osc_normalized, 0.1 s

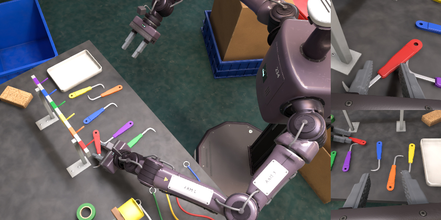R 630 -144 198, 55 61 -58, 74 -67 0, 47. L 718 203 20, 71 -41 -57, -50 -87 0, 40. Camera 528 615 1088, -4 -49 -87, -100 -4 7

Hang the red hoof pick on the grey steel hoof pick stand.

[0.000, 0.000, 0.000, 0.000, 0.000, 0.000, 0.14, 0.000, 0.000, 0.000, 0.000, 0.000, 0.000, 1.00]
